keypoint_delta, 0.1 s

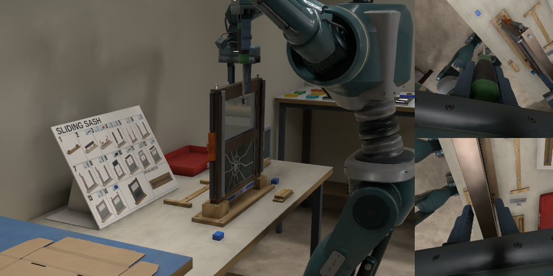R 92 207 1634, 1 100 2, -90 0 44, 35. L 90 72 1417, 0 100 0, -15 0 99, 29. Base. Camera 558, 0 21 98, 100 0 0

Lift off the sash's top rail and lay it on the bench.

R500500500500500499500500500 L500500500505499471496499528 B500500500
